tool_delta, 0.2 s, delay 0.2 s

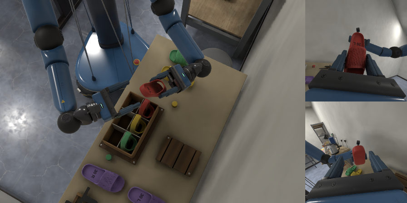R -71 969 350, 89 5 46, 45 11 -89, 76. L 22 1034 400, -80 -34 -50, -49 -12 86, 57. Base. Camera 1367, 0 95 32, 100 0 0

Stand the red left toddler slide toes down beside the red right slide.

R500500500 L503504504494500499497 B500500500
